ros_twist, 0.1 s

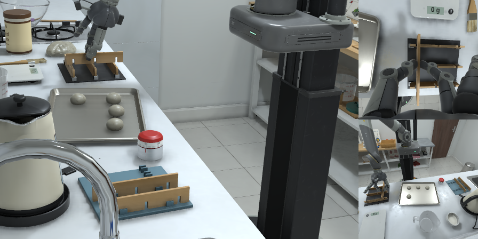R 541 -314 92, 33 -10 -94, -9 -99 8, 1, tips 0 -12 176, 30 125 157, 0 12 177, -30 125 157. Camera 1006 1550 643, -36 -85 -38, -93 38 4

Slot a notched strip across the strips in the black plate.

twist: {linear: {x: 0.016, y: 0.012, z: -0.033}, angular: {x: -0.11, y: 0.05, z: 0.00}}
gripper: {position: 0.000}
thumb: {thumb_x: 0.000, thumb_y: 0.000, thumb_z: 0.000}
index: {index_x: 0.000, index_y: 0.000, index_z: 0.000}
middle: {middle_x: 0.000, middle_y: 0.000, middle_z: 0.000}
ring: {ring_x: 0.000, ring_y: 0.000, ring_z: 0.000}
